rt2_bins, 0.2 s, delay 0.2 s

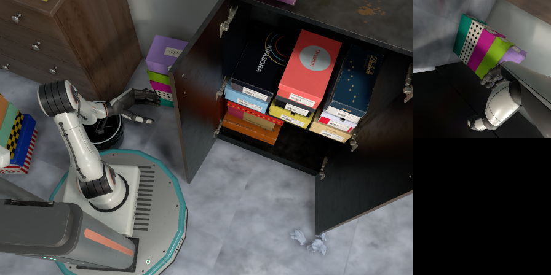R 450 -140 396, -15 -97 -19, 93 -7 -36, 100, tips 21 6 177, 30 127 178, 5 127 178, -18 128 173, -38 128 155. Base. Camera -279 -420 1871, 38 2 -92, 5 -100 0

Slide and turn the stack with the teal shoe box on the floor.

0 154 137 116 128 128 150 68 128 128 128 128 128 128 128 128 128 128 128 128 128 128 128 128 128 128
